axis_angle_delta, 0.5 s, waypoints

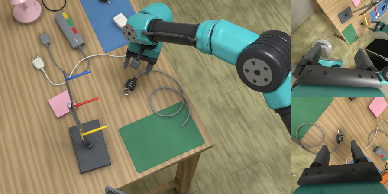R 737 -287 138, 7 41 -91, 88 41 25, 60. L 467 150 474, 38 -22 -90, 19 -93 31, 94. Camera 320 176 1288, 26 -31 -91, -80 -60 -3

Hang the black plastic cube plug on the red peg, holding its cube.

right position: 1.7 0.7 -4.6; rotation: 0.22 0.61 -0.76 25.9
left position: 0.0 0.0 0.0; rotation: -0.62 0.76 -0.20 0.1
